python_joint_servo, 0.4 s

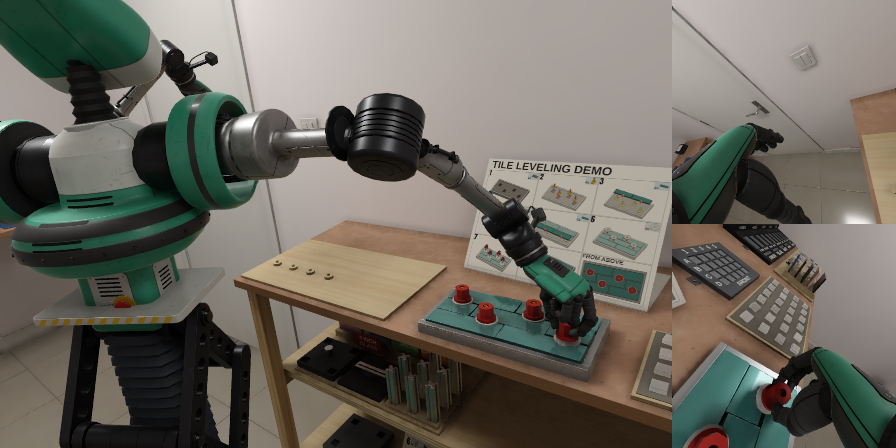R joints 78 115 -117 84 57 -59 114, 66 -769 916, 1 0 -100, -57 -82 -1, 19, tips 14 31 124, 24 66 125, 6 64 125, -10 40 63, -21 39 57. L joints 85 19 -49 87 47 -107 47, 547 61 1295, 0 0 -100, -100 0 0, 96, tips 15 12 123, 21 -106 124, 4 -106 125, -13 -107 122, -28 -104 102. Torso joints 374. Base. Camera -705 -555 1412, 92 21 -33, 18 -97 -13
right.servo_j([1.367, 2.012, -2.043, 1.475, 1.002, -1.036, 1.993])
right.gripper.move(0.019)
right.move_thumb(0.014, 0.031, 0.124)
right.move_index(0.024, 0.066, 0.125)
right.move_middle(0.006, 0.064, 0.125)
right.move_ring(-0.010, 0.040, 0.063)
right.move_little(-0.021, 0.039, 0.057)
left.servo_j([1.491, 0.326, -0.852, 1.522, 0.813, -1.862, 0.814])
left.gripper.move(0.096)
left.move_thumb(0.015, 0.012, 0.123)
left.move_index(0.021, -0.106, 0.124)
left.move_middle(0.004, -0.106, 0.125)
left.move_ring(-0.013, -0.107, 0.122)
left.move_little(-0.028, -0.104, 0.102)
torso.move(0.374)
base.move(0.000, 0.000, 0.000)

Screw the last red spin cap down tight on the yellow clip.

right.servo_j([1.426, 1.655, -2.187, 0.937, 1.601, -1.409, 2.377])
right.gripper.move(0.004)
right.move_thumb(0.016, 0.043, 0.120)
right.move_index(0.022, 0.060, 0.123)
right.move_middle(0.006, 0.058, 0.123)
right.move_ring(-0.010, 0.040, 0.059)
right.move_little(-0.021, 0.039, 0.054)
left.servo_j([1.492, 0.325, -0.852, 1.521, 0.813, -1.863, 0.815])
